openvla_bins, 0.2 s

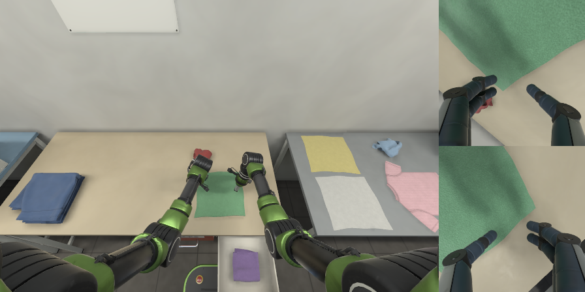R 112 197 1000, -2 33 95, 45 -84 30, 49, tips 0 -34 146, 12 33 147, -12 33 147. L -113 201 990, 5 31 95, -70 69 -19, 49, tips 0 34 146, 12 -33 147, -12 -33 147. Base. Head 0 52. Camera 1761, 0 -62 -78

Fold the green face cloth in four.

128 135 127 122 122 113 101 128 128 128 128 128 128 128 128 128 129 134 127 121 114 105 100 128 128 128 128 128 128 128 128 128 128 128 128 128 128
